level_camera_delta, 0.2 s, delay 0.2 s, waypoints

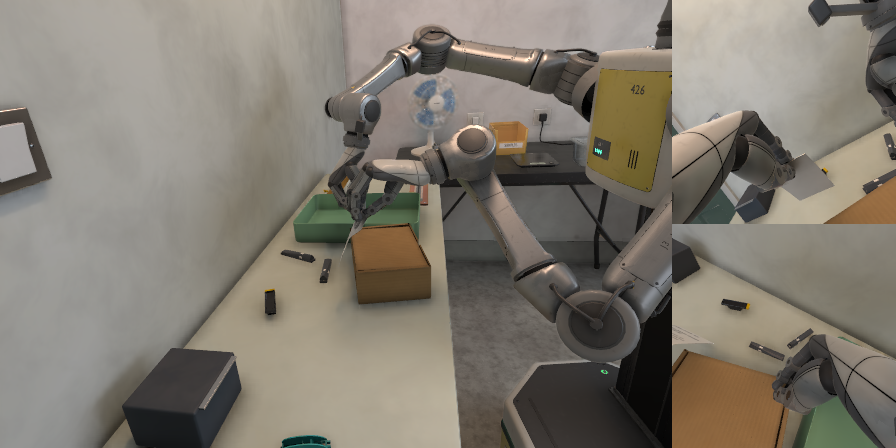R 27 341 924, 38 87 -30, -89 43 13, 0, tips 18 44 134, 25 55 135, 6 53 135, -12 55 132. L 22 279 738, -58 82 2, 82 58 -3, 0, tips 17 -42 134, 24 -53 135, 7 -56 135, -11 -52 131. Base. Camera 1257, -3 38 93, 100 9 0

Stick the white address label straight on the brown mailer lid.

R500500500501500501500t500502499i499497499m500501500r500500500 L550500580500502499500t497490496i499505498m499504498r500500500 B500500500
